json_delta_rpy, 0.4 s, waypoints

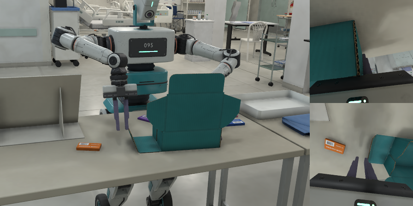R 583 -267 86, 24 0 -97, 16 99 4, 23. L 680 107 31, 78 -11 -61, 15 99 1, 9. Base. Camera 1892 -666 607, -89 36 -29, 37 93 3

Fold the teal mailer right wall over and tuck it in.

{"right": {"position": {"x": 37.3, "y": 8.9, "z": -42.0}, "rotation": {"roll": 2.0, "pitch": -7.9, "yaw": -0.7}, "grip": 0.39}, "left": {"position": {"x": 0.1, "y": -1.5, "z": -7.9}, "rotation": {"roll": -0.3, "pitch": -1.5, "yaw": -0.7}, "grip": 0.06}, "base": {"forward": 0.2, "left": -0.1, "turn_left": 0.0}}
